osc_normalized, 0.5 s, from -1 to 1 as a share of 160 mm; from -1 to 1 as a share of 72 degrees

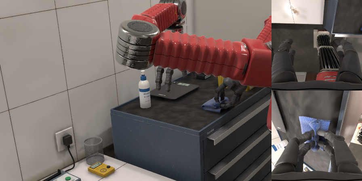R 436 -199 30, 55 -2 -84, -84 -2 -55, 2, tips 18 -9 147, 18 9 145, -18 9 146, -18 -9 147. L 398 165 234, 0 0 -100, 0 -100 0, 126, tips 18 74 147, 18 -74 147, -18 -74 147, -18 74 147. Camera -348 1178 629, 64 -70 -32, -75 -65 -8

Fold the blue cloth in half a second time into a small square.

[-0.076, 0.002, 0.100, 0.000, 0.000, 0.000, 0.25, 0.000, -0.298, 0.088, 0.000, 0.333, 0.121, 0.000, 0.339, 0.123, 0.000, -0.345, 0.128, 0.000, 0.000, 0.000, 0.000, 0.000, 0.000, -1.00, 0.000, 0.000, 0.000, 0.000, 0.000, 0.000, 0.000, 0.000, 0.000, 0.000, 0.000, 0.000]
